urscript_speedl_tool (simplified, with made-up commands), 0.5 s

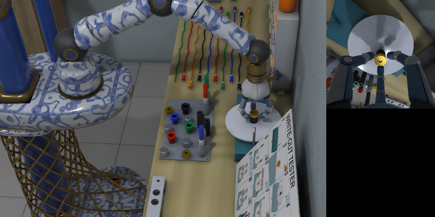R 214 1207 1249, 0 100 0, -1 0 -100, 35, tips 0 -26 146, 22 12 146, -22 13 146. Base. Camera 1302, -5 68 73, 100 7 0

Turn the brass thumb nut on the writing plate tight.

speedl(in_tool([-0.001, 0.000, 0.000, 0.00, 0.00, -1.99]), a=5)
rq_move(188)
set_thumb([0.000, -0.001, 0.002])
set_index([0.002, 0.002, 0.002])
set_middle([-0.002, 0.002, 0.000])
set_base([0.000, 0.000, 0.000])
